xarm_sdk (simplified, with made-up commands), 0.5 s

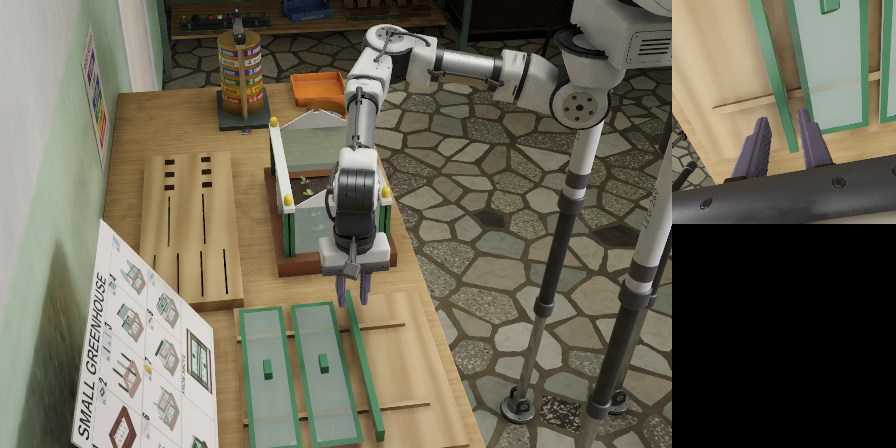R 698 219 78, 0 0 -100, 100 -2 0, 28. Base. Camera 906 1211 1013, -14 -78 -61, -99 17 1
arm.set_servo_cartesian([697.8, 219.3, 78.5, -180.0, 0.0, 89.1])
arm.set_gripper_position(213)
base.move(0.0, 0.0, 0.0)

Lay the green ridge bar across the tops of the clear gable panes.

arm.set_servo_cartesian([699.4, 308.5, 61.6, -180.7, 0.1, 89.1])
base.move(0.0, -0.1, 0.0)
